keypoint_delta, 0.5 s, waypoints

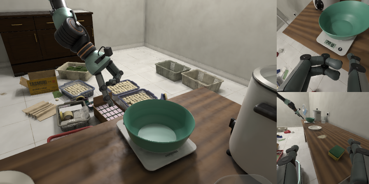R -876 249 -10, 97 20 14, 16 -12 -98, 126, tips 0 -75 146, 12 74 147, -12 74 147. L -53 287 552, 67 73 -13, -44 26 -86, 36, tips 0 75 145, 12 22 97, -12 22 97. Camera 402, 1 48 88, 100 -2 0

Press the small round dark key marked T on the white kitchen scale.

R500500500 L527519497502498503498501496t500500500i500500500m500500500
